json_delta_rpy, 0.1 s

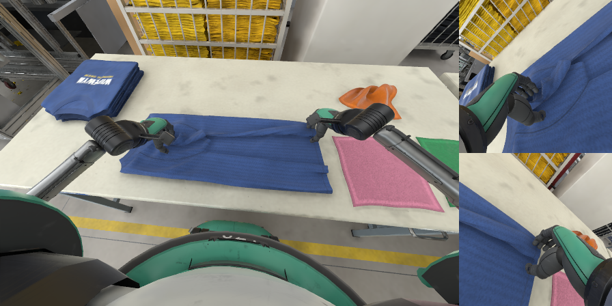R 491 -248 827, 6 1 -100, 100 -1 6, 45, tips 15 17 124, 21 77 125, 4 77 125, -13 77 121, -27 79 109. L 397 251 836, 4 0 -100, -100 -1 -4, 44, tips 15 -17 124, 21 -76 125, 4 -76 125, -13 -77 122, -27 -79 109. Base. Head 6 53. Camera 128 7 1271, 49 6 -87, 10 -100 -1

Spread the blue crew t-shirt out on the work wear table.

{"right": {"position": {"x": -2.1, "y": 0.5, "z": -0.7}, "rotation": {"roll": 0.1, "pitch": 1.8, "yaw": 0.0}}, "left": {"position": {"x": -2.1, "y": -1.3, "z": -0.2}, "rotation": {"roll": -0.2, "pitch": 2.2, "yaw": 0.1}}}
